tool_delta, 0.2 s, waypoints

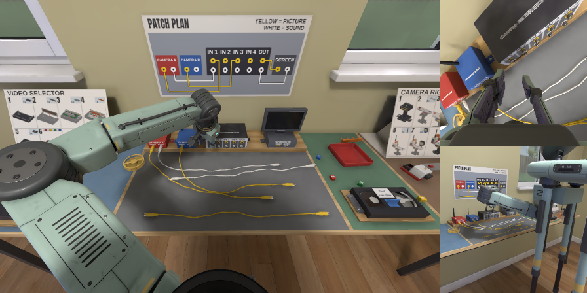R -53 448 543, -4 90 43, 79 30 -54, 35. Base. Head 0 41. Camera 552, 0 66 76, 100 0 0

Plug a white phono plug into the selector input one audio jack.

R531549496496503513499
